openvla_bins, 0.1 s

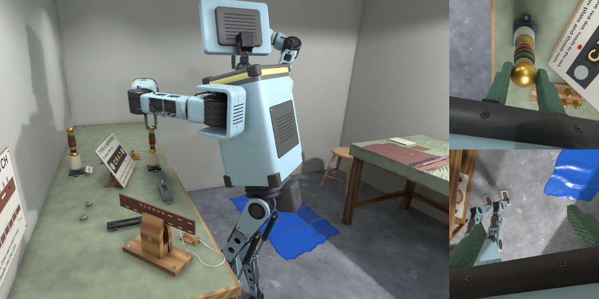R 83 -489 1668, -3 94 33, 54 -26 80, 110. L -387 -120 1495, -2 94 34, -96 7 -27, 33. Base. Camera 625, 2 -94 -33

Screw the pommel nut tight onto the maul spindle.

128 128 128 128 128 128 255 128 128 128 129 89 115 111 128 128 128
